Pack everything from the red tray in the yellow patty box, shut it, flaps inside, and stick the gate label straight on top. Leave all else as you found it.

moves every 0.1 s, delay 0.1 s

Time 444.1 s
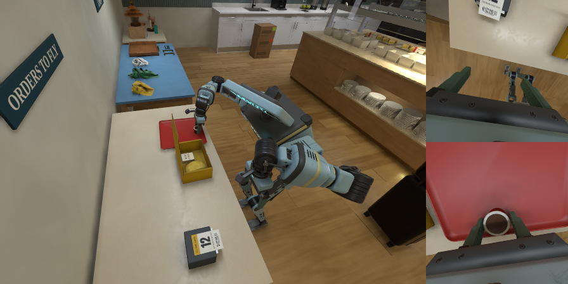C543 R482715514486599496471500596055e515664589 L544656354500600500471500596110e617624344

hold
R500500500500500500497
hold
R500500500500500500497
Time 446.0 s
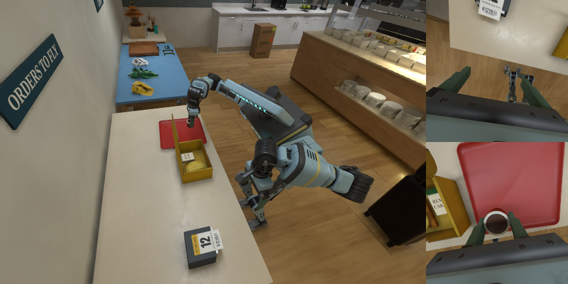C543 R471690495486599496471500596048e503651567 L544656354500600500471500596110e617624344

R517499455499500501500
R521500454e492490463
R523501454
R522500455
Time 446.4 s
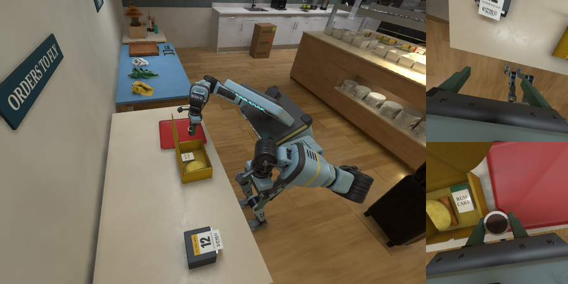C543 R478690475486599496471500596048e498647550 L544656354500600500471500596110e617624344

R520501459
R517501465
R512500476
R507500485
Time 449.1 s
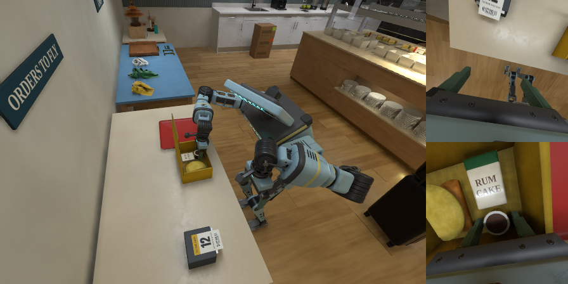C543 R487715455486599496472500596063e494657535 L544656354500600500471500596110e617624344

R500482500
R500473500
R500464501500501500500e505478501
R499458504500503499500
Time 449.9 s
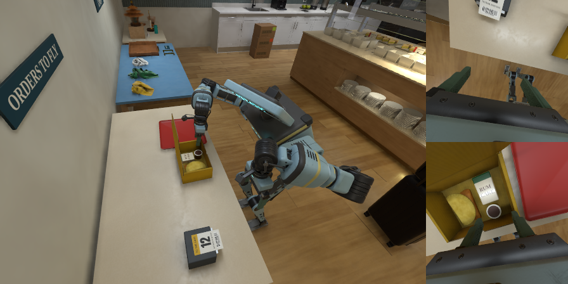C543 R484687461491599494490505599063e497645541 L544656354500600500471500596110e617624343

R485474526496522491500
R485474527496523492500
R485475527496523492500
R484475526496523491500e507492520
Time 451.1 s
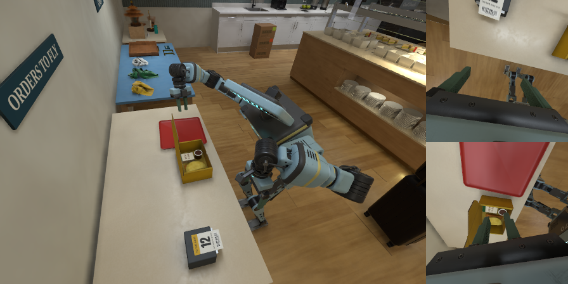C543 R460658488512595470583507555030e502640554 L544656354500600500471500596110e617624343

R468501484497520493500
R472501486497517494500
R480501490498513496500
R488501494499508498500
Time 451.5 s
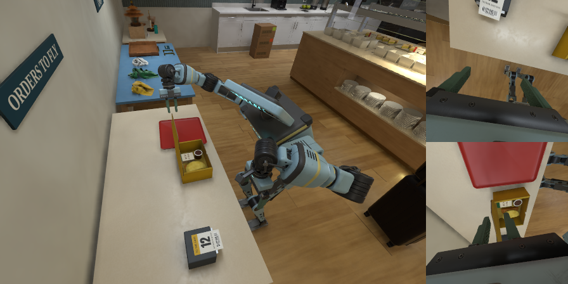C543 R448659482513592462595500531030e499640543 L544656354500600500471500596110e617624343

R495500497
R498500499499501500500
hold
hold
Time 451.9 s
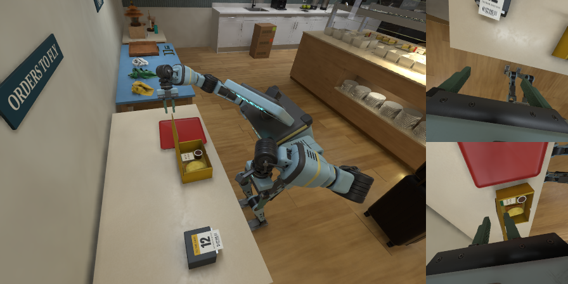C543 R446659482512591461596499528030e499640541 L544656354500600500471500596110e617624343

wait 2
L498500501500500501500
L496499501500499503500
L495499502500498505500
L493498503500498507500
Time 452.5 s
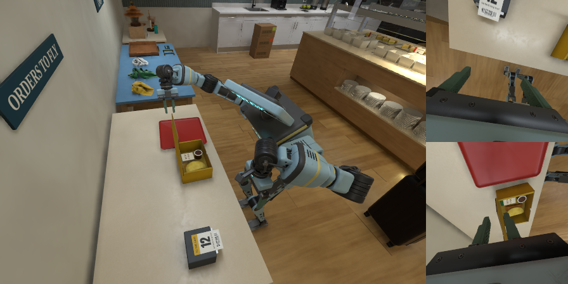C543 R446659482512591461596499528030e499640541 L543656354497600500470499595110e617625343

L492497503499498508500
L490496504499498509500
L488495505500497511500
L486494506501497513500e508502500
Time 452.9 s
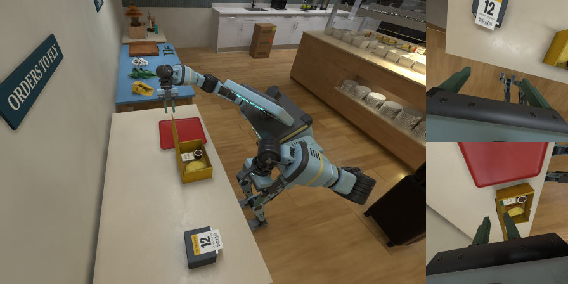C543 R446659482512591461596499528030e499640541 L539654356484599499467496594110e620626343

L485492508501497514500e509501501
L484489510501497515500e509502500
L484486511502497517500e510504499
L483484512503497519500e511506498
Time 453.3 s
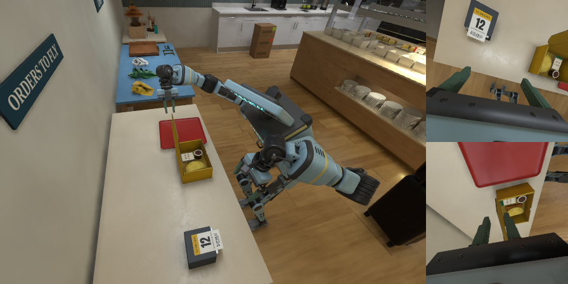C543 R446659482512591461596500528030e499640541 L532650360463593500464486592110e624626343

L483481515504498520500e511507498
L484478517505498520500e511506499
L485474519506499521500e511507498
L487470523507500523500e511508498
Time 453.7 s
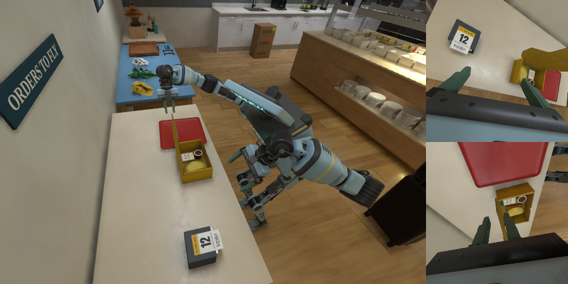C543 R446659482512591461596499528030e499640541 L525641367437578505468468589110e628629342

L490467526508501524500e512509498
L494464529509503524500e512510498
L495462519506504525500e512512497
L493463489499501527500e513519494
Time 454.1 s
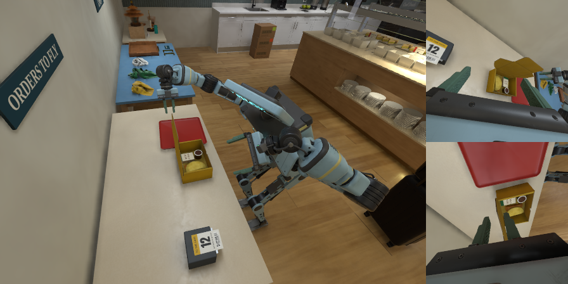C543 R446659482512591461596499528030e499640541 L522626379414549516486448584110e633633341

L492465463491499529500e513525492
L494466455486498529500e511526492
L498468458484497528500e510527492
L502471463482497528500e506528492
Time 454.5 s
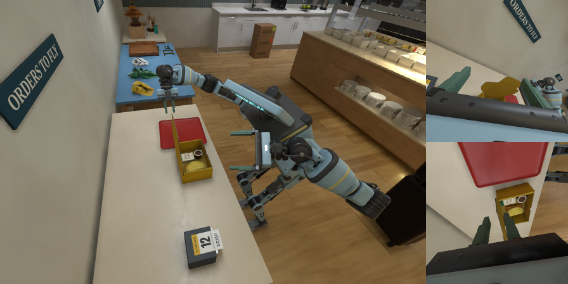C543 R446659482512591461596500528030e499640541 L519611364401510511506458590110e638644337

L504474470481498527500e503528492
L506478476479498526500e500528492
L507483484478498525500e498529492
L508488494477500525500e493529492
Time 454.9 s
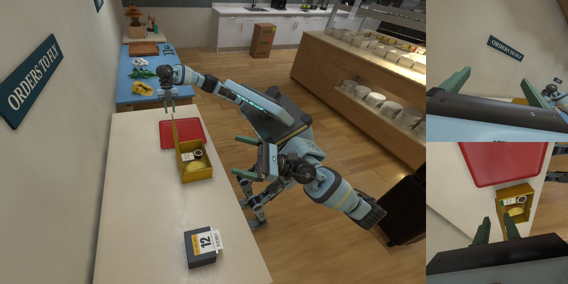C543 R446659482512591461596500528030e499640541 L520600352405472511515490598110e638656334

L507492503476501524500e489528492
L507495510477502524500e486526491
L506500516478504522500
L507502522476503522500e481522494
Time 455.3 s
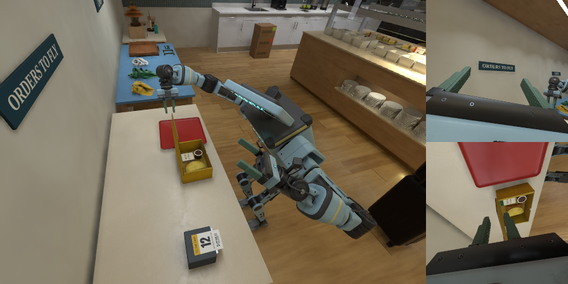C543 R446659482512591461596500528030e499640541 L524597354422445528513529595110e632667331

Re501499501 L509502524471498523500e484514496
L511499524466492524500e486508496
Re501500500 L511501527462489526500e486505497
L507508528463489524500e486503497
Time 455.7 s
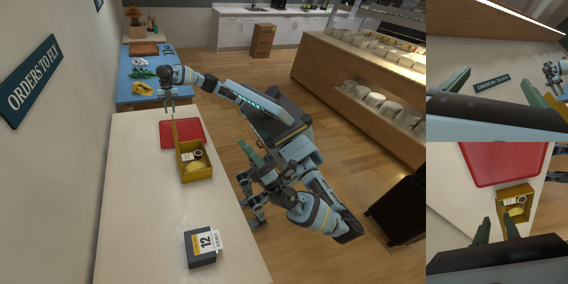C543 R446659482512591461596499528030e499639542 L528597364441438552489569571110e625672329

L504513528464490523500e486503497
L501517527464491522500e485500497
L499521526464493521500e485499498
L497525524465494521500e485498498
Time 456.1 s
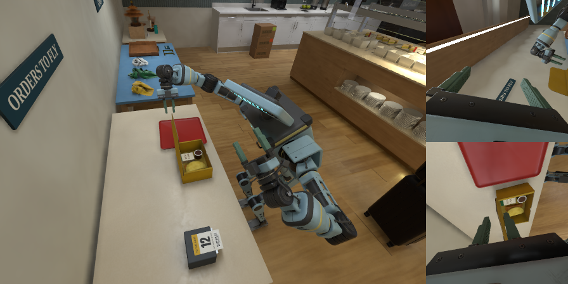C543 R446659482512591461596499528030e499639541 L530604376453453574452585523110e619672329

L494528521466495520500e486495498
L492530518466496518500e486495499
L491531515466497517500e485496499
L490532511467498516500e486493499
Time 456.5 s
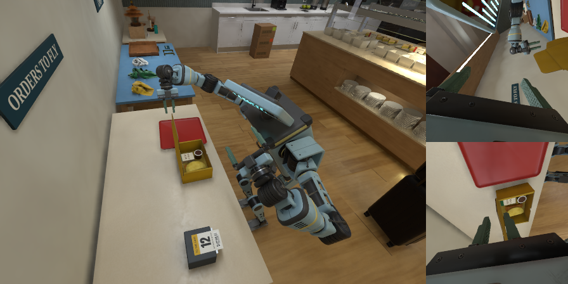C543 R446658482512591461596500528030e499639542 L528616385458481589427565479110e613670329

L492536511468502512500e487491499
L497543515468507507500e486491499
L501547514468510503500e485492500
Re501499501 L503545509469510501500e486490501
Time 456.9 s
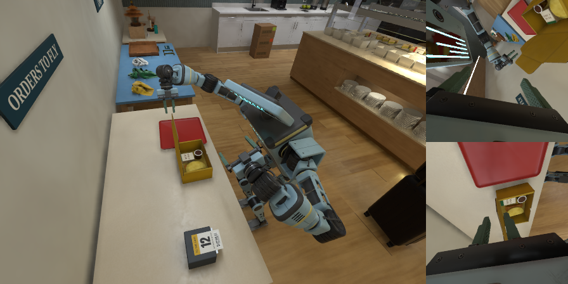C543 R446659482512591461596500528030e499639542 L525634391464518591415534459110e607667329

L503542502470509500500e488488502
L503538497472509499500e489488502
L503533493474508499500e490489502
L503529491476507499500e492490502
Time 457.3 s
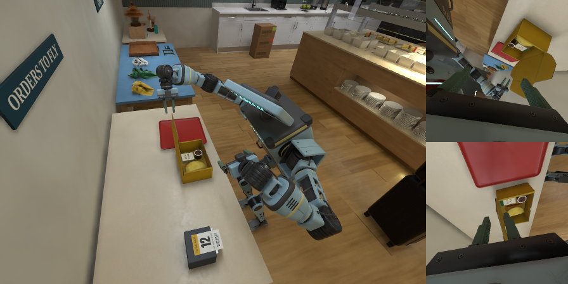C543 R446659482512591461596500528030e500639542 L526651391475556579409515461110e602662330

L504524489478507498500e492491502
L504520487480506497500e493491502
L503516486483505497500e495491502
L503513487485504498500e496492502
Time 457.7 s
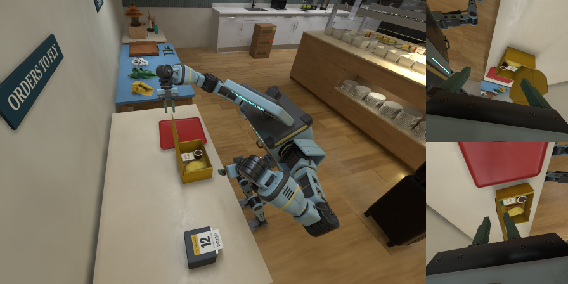C543 R446659482512591461596500528030e500639542 L528662386483579559406505467110e599658331

L503510488487503498500e496493502
L503507490489503498500e496493502
L502505492491502498500
L501504494493501499500
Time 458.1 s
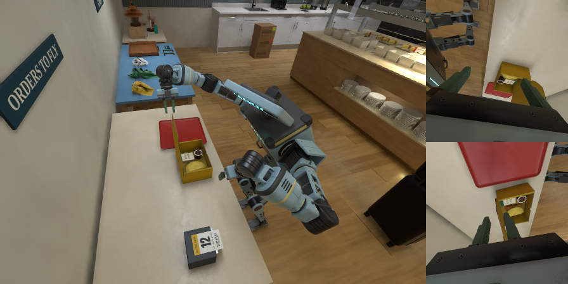C543 R446659482512591461596500528030e500639542 L529666381487589544404501471110e597655332

L501503496496501499500
L501501498
L500500499499500500500
hold
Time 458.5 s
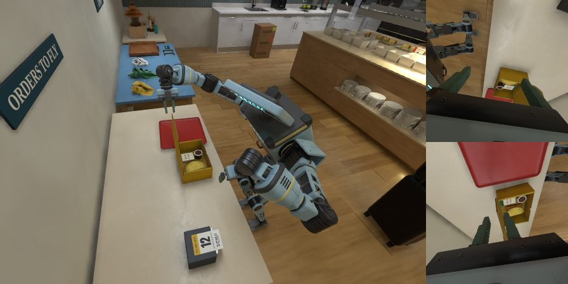C543 R446659482512591461596500528030e500639542 L529667379489591539404500472110e597655332

hold
L495498501
L488496501
L477493502
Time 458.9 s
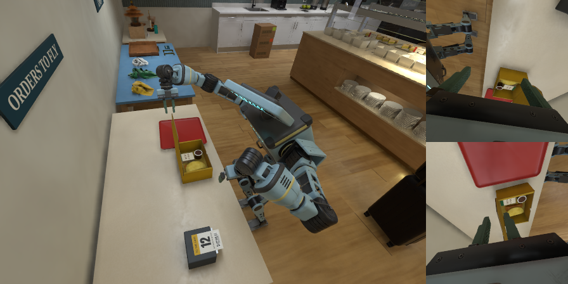C543 R446659482512591461596500528030e500639542 L528666380488591539404500472110e594654333

L467490503500500500486
L459487504e463484515
L454486505500500500461e460483519
L451488505e459487522
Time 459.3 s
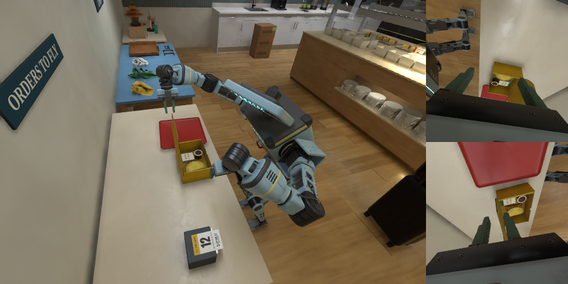C543 R446659482512591461596500528030e500639542 L512661381489591539404500472090e579648340

L450492505500500500460e458489526
L449497505500500500462e459491529
L450500505
L455502504
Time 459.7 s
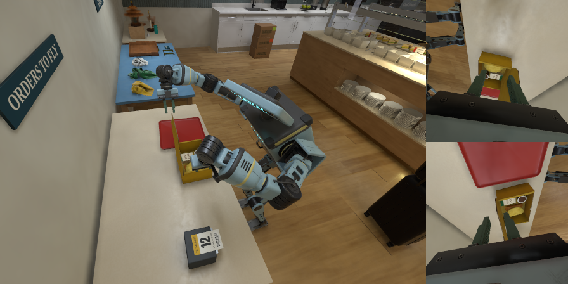C543 R446658482512591461596500528030e500639542 L490658384489591539404501472032e561644353

L461503503
L472502502
L483501502
L492500500
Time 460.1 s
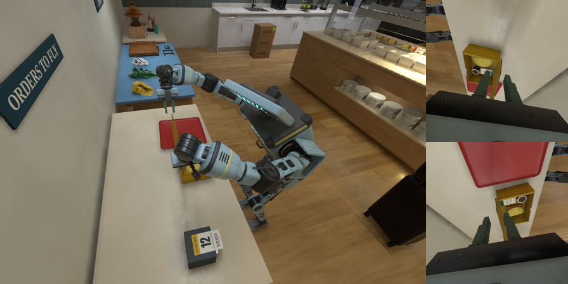C543 R446659482512591461596499528030e500639542 L476659386489591539404501472030e550642366

hold
hold
hold
R501503499 L500503502
